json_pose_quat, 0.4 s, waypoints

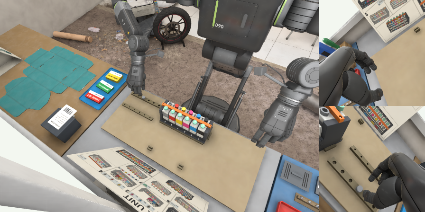R 391 -261 80, 0 0 -100, 95 31 0, 10, tips 15 29 124, 15 64 125, 6 43 74, -10 40 66, -22 39 59. L 420 256 204, 0 0 -100, -100 1 0, 40, tips 15 -19 124, 24 -74 125, 6 -74 125, -10 -41 66, -22 -39 59. Base. Camera 787 155 772, -44 -35 -83, -53 84 -8
{"right": {"position": [0.391, -0.261, 0.080], "rotation": [0.000, 0.589, 0.808, 0.002], "gripper": 0.010, "thumb": [0.015, 0.029, 0.124], "index": [0.015, 0.064, 0.125], "middle": [0.006, 0.043, 0.074], "ring": [-0.010, 0.040, 0.066], "little": [-0.022, 0.039, 0.059]}, "left": {"position": [0.420, 0.256, 0.204], "rotation": [0.001, 0.704, -0.710, -0.001], "gripper": 0.040, "thumb": [0.015, -0.019, 0.124], "index": [0.024, -0.074, 0.125], "middle": [0.006, -0.074, 0.125], "ring": [-0.010, -0.041, 0.066], "little": [-0.022, -0.039, 0.059]}, "base": [0.000, 0.000, 0.000]}

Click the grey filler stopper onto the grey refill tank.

{"right": {"position": [0.391, -0.261, 0.036], "rotation": [0.002, 0.588, 0.809, 0.001], "index": [0.015, 0.064, 0.126], "little": [-0.021, 0.039, 0.059]}, "left": {"position": [0.421, 0.256, 0.204], "ring": [-0.010, -0.041, 0.065], "little": [-0.021, -0.040, 0.060]}}
